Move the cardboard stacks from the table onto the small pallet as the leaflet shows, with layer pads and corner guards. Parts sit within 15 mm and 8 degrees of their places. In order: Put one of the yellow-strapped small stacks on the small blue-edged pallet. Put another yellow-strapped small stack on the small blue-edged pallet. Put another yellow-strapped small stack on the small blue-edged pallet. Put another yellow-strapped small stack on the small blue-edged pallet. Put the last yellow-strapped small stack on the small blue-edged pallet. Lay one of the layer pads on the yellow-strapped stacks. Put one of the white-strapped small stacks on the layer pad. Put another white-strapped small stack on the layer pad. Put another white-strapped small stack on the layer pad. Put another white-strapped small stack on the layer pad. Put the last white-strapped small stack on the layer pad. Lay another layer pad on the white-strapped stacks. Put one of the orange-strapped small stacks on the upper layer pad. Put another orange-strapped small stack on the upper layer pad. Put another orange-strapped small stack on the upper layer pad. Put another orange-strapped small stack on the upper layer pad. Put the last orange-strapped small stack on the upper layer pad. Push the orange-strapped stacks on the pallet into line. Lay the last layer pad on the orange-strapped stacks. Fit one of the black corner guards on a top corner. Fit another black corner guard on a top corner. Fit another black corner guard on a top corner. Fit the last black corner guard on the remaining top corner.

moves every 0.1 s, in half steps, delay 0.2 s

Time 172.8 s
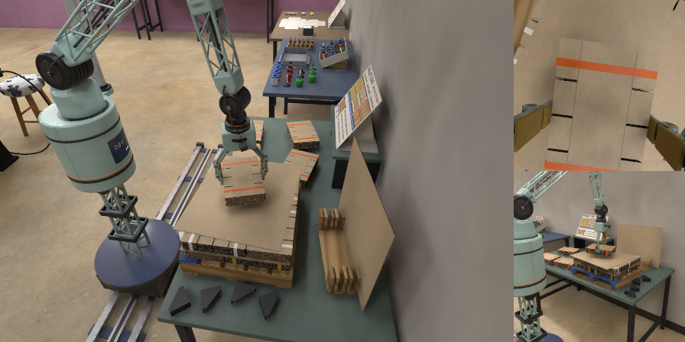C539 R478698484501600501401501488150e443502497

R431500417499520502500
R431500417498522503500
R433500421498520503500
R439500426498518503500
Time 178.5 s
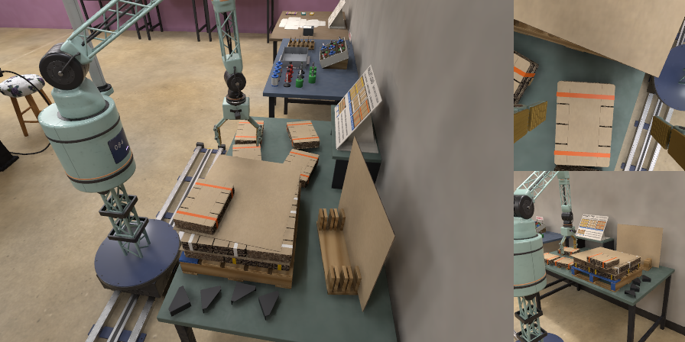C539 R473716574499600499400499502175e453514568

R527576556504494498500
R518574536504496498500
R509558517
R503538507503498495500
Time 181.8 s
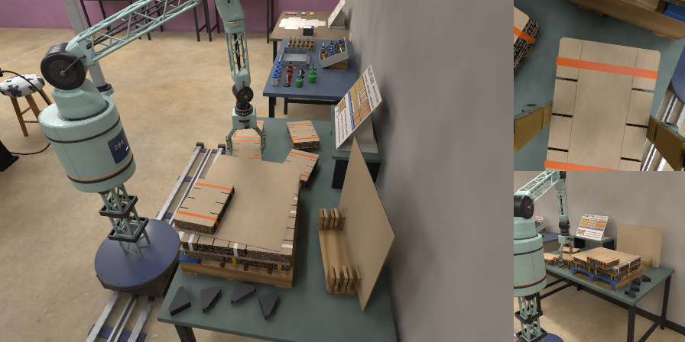C539 R480735589501600500400501498150e461537583

R501388498500508504500
R499388495499508502500
R497388486499508502500
R490398466499510502500
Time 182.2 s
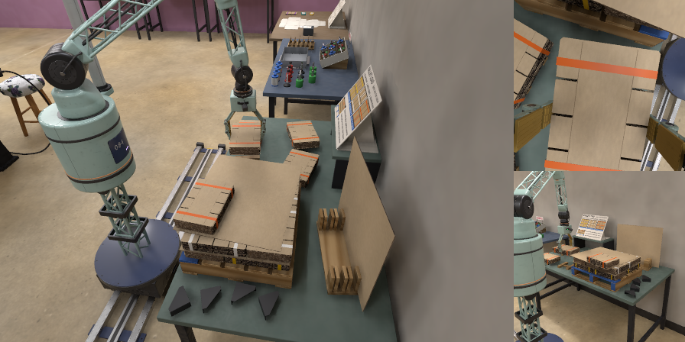C539 R480711588501600501400501504150e451516579

R485412442500510504500
R478436419501510503500
R474462403499510502500
R472488395499510502500
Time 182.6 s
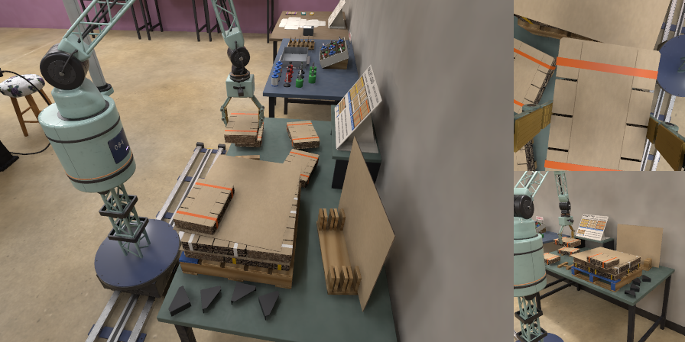C539 R477691580501600501401501510150e440497571

R471500392498510503500
R471508392496510502500
R470510391496508502500
R470512391497508501500
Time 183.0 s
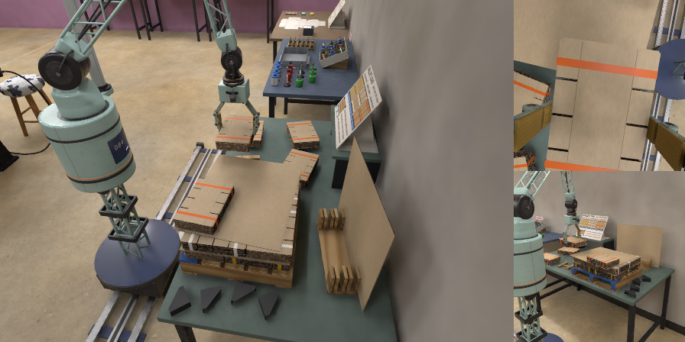C539 R472688557500600502402500518150e438491554

R470512391497508501500
R472510399497508501500
R474508410496508502500
R481506435
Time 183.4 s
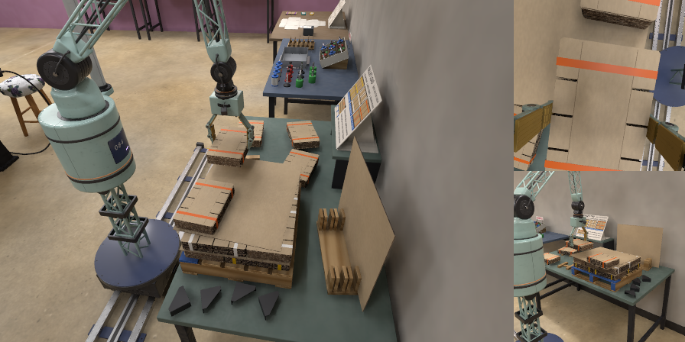C539 R466691534501600502403500523150e439491536

R489504461
R494502483
hold
hold
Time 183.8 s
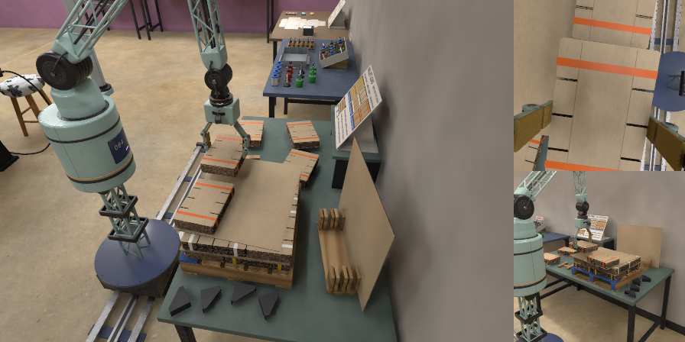C539 R462692522500600501403500526150e439491524

R500500500
R500502500500502500500
R500512500
R500524500
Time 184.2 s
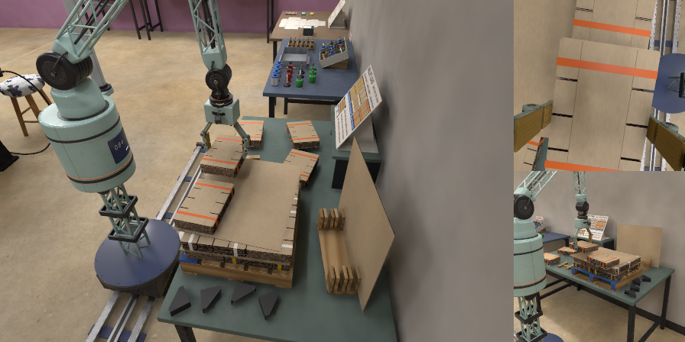C539 R462692522500600500403500526150e439492524

R499542497
R498552496499500497500
R497550493499500497500
R494540490
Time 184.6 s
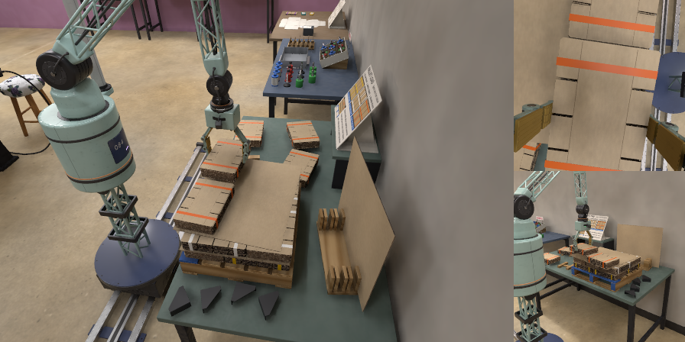C539 R462699521499600500404499527150e443496523

R496528491
R499520495
hold
R498502499500500500521
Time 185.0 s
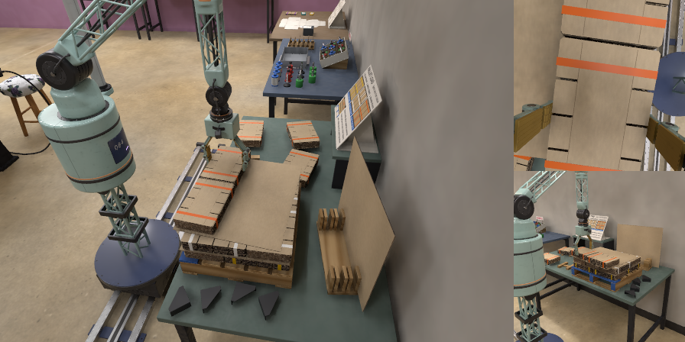C539 R461707520500600500404500527150e450505521

hold
R500500500
hold
hold
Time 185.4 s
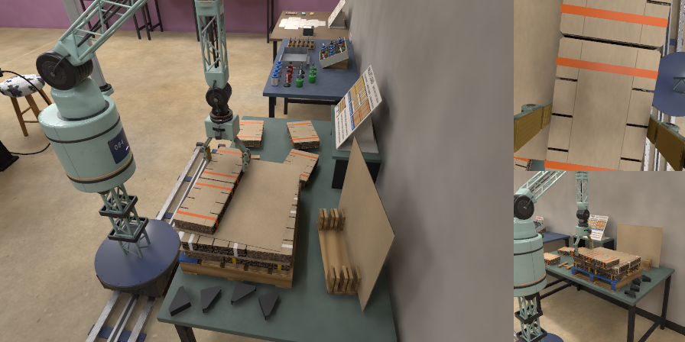C539 R461708519500600500404500527157e450506521

hold
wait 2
R500486500
R500470500
R504444505500498500500
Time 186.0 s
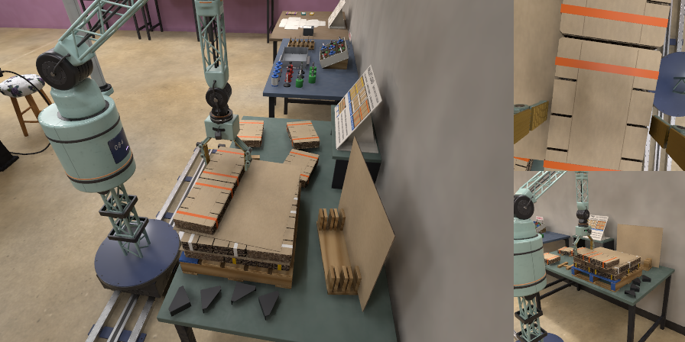C539 R461708519500600500404500527172e450506521

R511428513
R526434534500496500500
R543458556499496502500
R561492574501492503500
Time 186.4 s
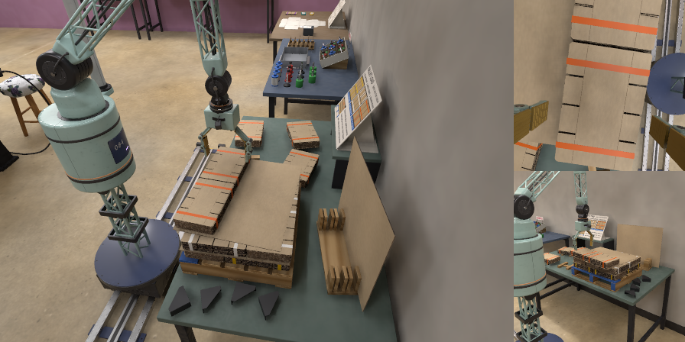C539 R463695521501600500403501526172e443496523

R568512585502488501500
R569526588500490500500
R570532589501492498500
R570536589502492497500
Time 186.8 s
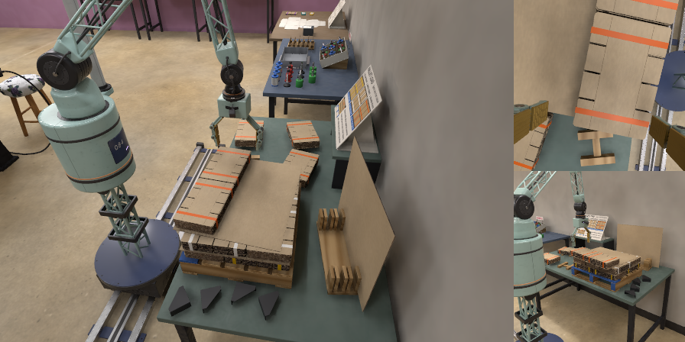C539 R475694537500600500402500520172e443495535

R567536587504492498500
R569534588504494498500
R570536586502494497500
R567534587502494497500
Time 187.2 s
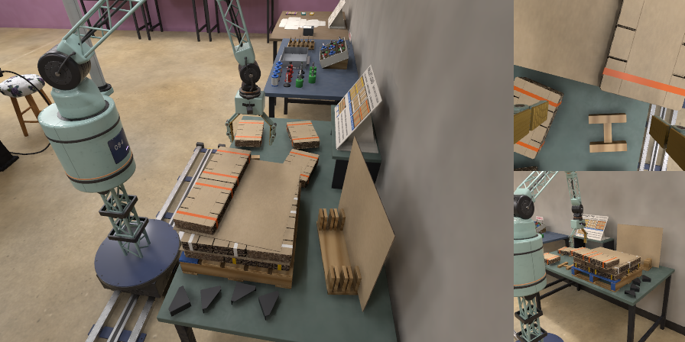C539 R490701556498600499401499514172e449504550

R568536589503494495500
R569536588503492495500
R570534586503492495500
R570534586505494496500
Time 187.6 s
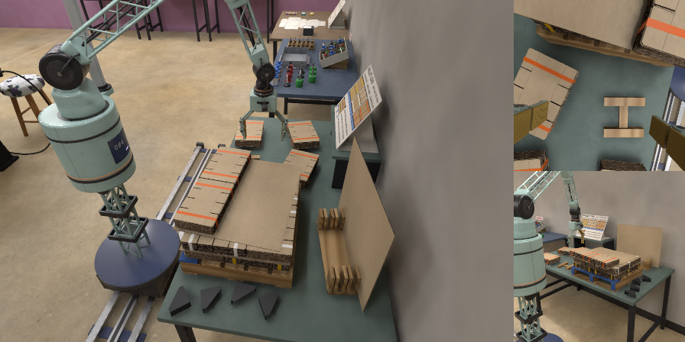C539 R504708574498600499401499510172e455515564

R567536587504494498503
R568536585503494495500
R570536586503494495500
R570536586503494495500
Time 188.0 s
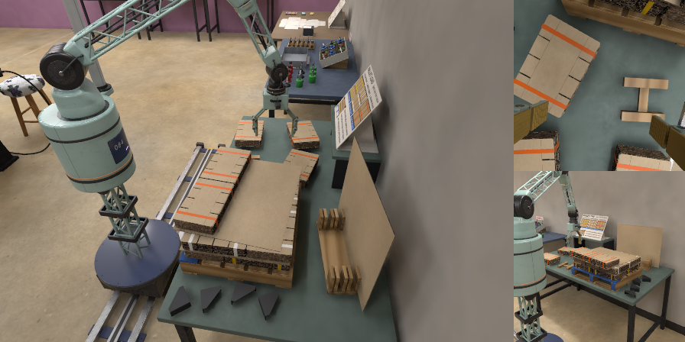C539 R518715593498600499400498505175e459529575

R569538588503492495500
R567538587503492495500
R570536586503494495500
R570536586503494495500
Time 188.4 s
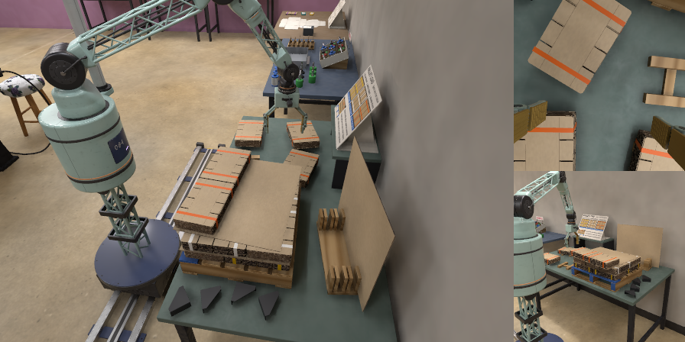C539 R533722611498600499400498500175e463544586

R570536586503494495500
R569538588504492493500
R569540583504492493500
R563536577
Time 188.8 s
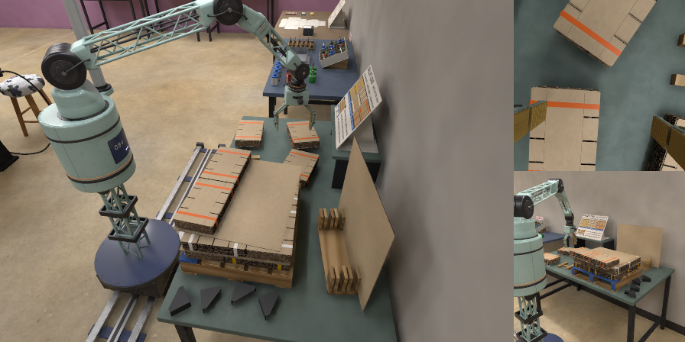C539 R547729630497600498400497495175e466565596

R558532570504496493500
R545526553504496493500
R530518536
R516510519503498495500
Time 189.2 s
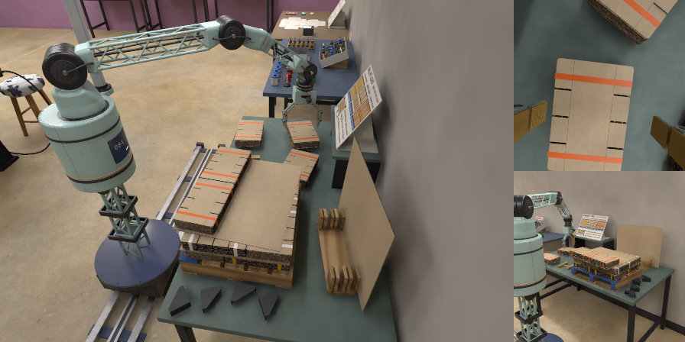C539 R559735645498600499400498491175e467591603

R508506507
hold
hold
R501512503
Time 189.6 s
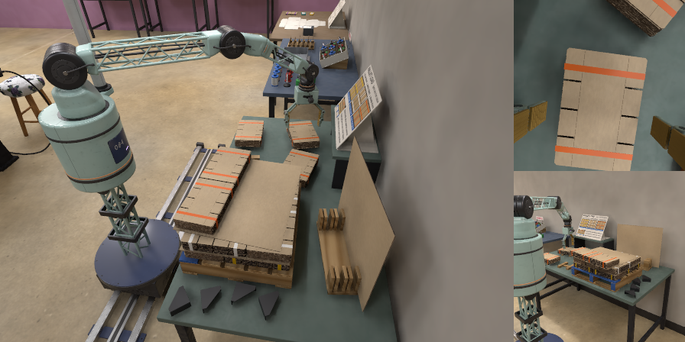C539 R562737649499600499401499490175e466602605

R500526504501500498500
R500542504
R499548502
R500546500
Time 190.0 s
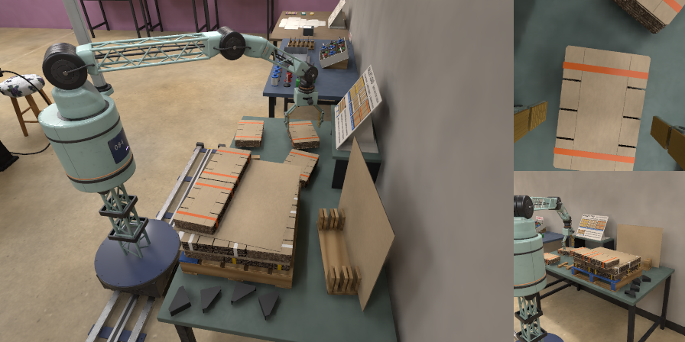C539 R562741650500600500401500490175e466603605

R500534500
R502516501
hold
R500500500
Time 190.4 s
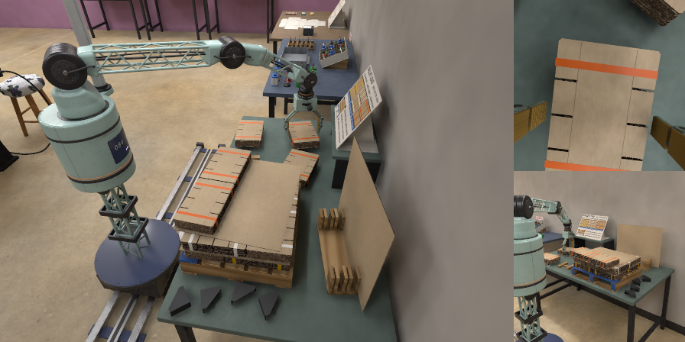C539 R562749650500600500401500490175e465613605

hold
R500502500501498498467
hold
R500498500500500500500
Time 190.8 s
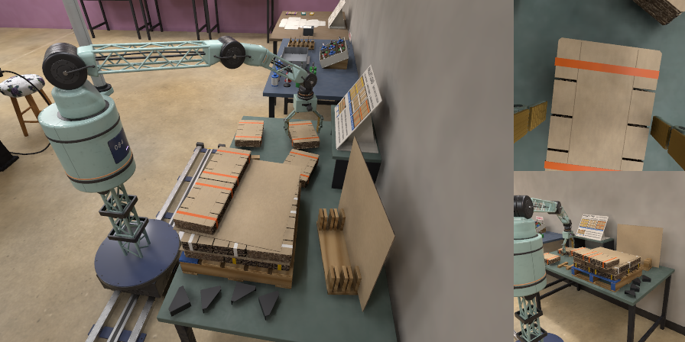C539 R562749650500600500401500490175e465613605

hold
hold
R500500500
R500498500
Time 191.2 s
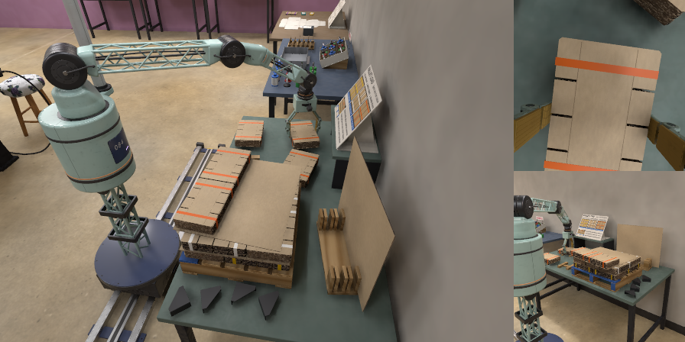C539 R562749650501600500401501489152e466612605

R500488500
R501472498
R498442492500494500500
R491418480500488500500
